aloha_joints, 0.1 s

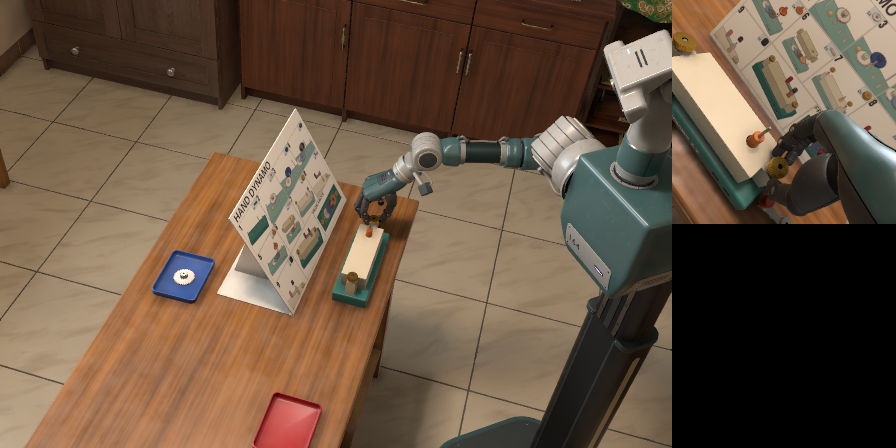R joints -45 31 44 109 55 -50 -10, 258 -511 91, 1 -1 -100, 96 -27 1, 23, tips 16 28 124, 25 67 126, 6 66 125, -10 41 56, -22 41 52. Torso joints 805. Base. Camera 969 753 1481, -31 -64 -70, -92 38 6
[-0.793, 0.534, 0.775, 1.908, 0.954, -0.876, -0.177, 0.24, 0.016, 0.028, 0.124, 0.025, 0.067, 0.126, 0.006, 0.066, 0.125, -0.010, 0.041, 0.056, -0.022, 0.041, 0.052, 0.805, 0.000, 0.000, 0.000]

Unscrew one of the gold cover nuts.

[-0.620, 0.351, 0.767, 2.018, 0.461, -1.069, 0.308, 0.26, 0.016, 0.028, 0.124, 0.024, 0.066, 0.126, 0.006, 0.068, 0.125, -0.009, 0.042, 0.056, -0.022, 0.041, 0.052, 0.805, 0.000, 0.000, 0.000]
